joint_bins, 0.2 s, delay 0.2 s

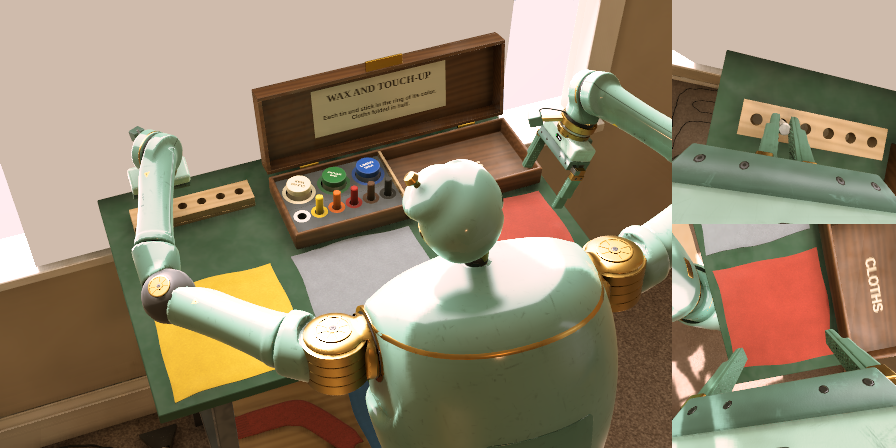R joints 103 74 -56 122 158 -121 5, 443 -283 936, 0 34 -94, 100 1 1, 110. L joints 100 48 -62 68 99 -99 46, 732 411 864, 42 1 -91, 1 -100 -1, 14. Torso joints 130. Base. Camera -763 533 2272, 66 -22 -72, -33 -94 -2

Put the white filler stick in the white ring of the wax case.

128 128 128 128 128 128 128 255 136 126 129 125 134 118 131 18 128 128 128 128
